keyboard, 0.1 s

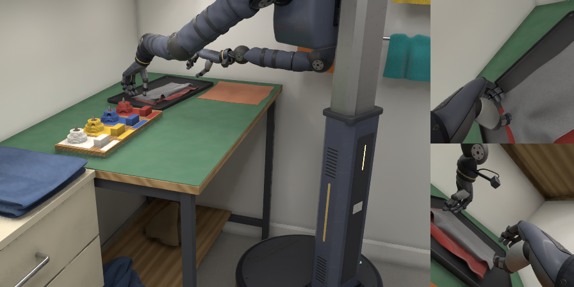R -87 509 2035, -58 76 31, -72 -65 24, 33, tips 15 23 125, 21 70 125, 4 71 126, -12 71 122, -27 73 109. L -297 567 1914, 10 99 -7, 80 -12 -58, 35, tips 15 -22 124, 21 -72 125, 4 -71 125, -13 -73 122, -28 -74 109. Base. Camera 596, 0 38 93, 100 0 0

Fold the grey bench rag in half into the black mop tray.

L> f2 w1 x1
